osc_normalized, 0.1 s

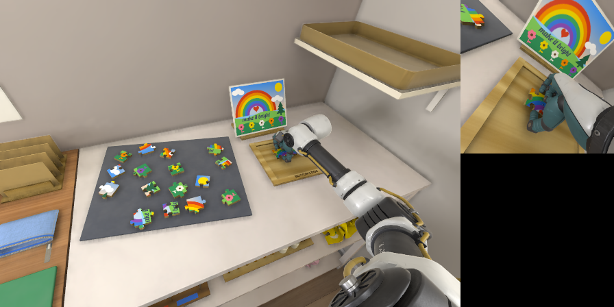R 488 -596 4, 0 0 -100, 96 -28 0, 29, tips 16 17 107, 16 77 108, 6 44 72, -10 41 64, -21 39 58. Base. Head -35 38. Camera 107 -56 579, 58 -45 -68, -58 -81 5

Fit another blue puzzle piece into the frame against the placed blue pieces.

[-0.001, 0.000, 0.005, 0.000, 0.000, 0.000, 0.39, 0.000, 0.000, 0.000, 0.000, 0.000, 0.000, 0.000, 0.000, 0.000, 0.000, 0.000, 0.000, 0.000, 0.000, 0.000, 0.000, 0.000, 0.000, 0.000, 0.000]
